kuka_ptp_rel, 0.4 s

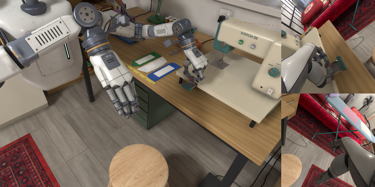R joints 102 13 -77 98 -113 100 -99, 451 40 998, 0 0 -100, 100 0 0, 96, tips 15 -12 123, 21 106 124, 4 106 125, -13 107 122, -28 104 102. L joints -1 61 23 101 63 -77 -1, 421 434 848, 0 1 -100, -100 0 0, 7, tips 18 -31 107, 18 -61 109, 6 -45 63, -10 -42 56, -22 -42 51. Torso joints 467. Camera 788 -188 1377, -56 50 -67, 66 75 1

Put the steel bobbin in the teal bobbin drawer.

L: PTP_REL {A1 -2.15, A2 -2.49, A3 -0.46, A4 0.01, A5 -2.09, A6 2.59, A7 -0.87}
L: GRIP(0.0)
L: SET_thumb({thumb_x -1.2, thumb_y 0.1, thumb_z 1.2})
L: SET_index({index_x 0.0, index_y 1.3, index_z 0.0})
L: SET_ring({ring_x -0.6, ring_y -1.2, ring_z -0.3})
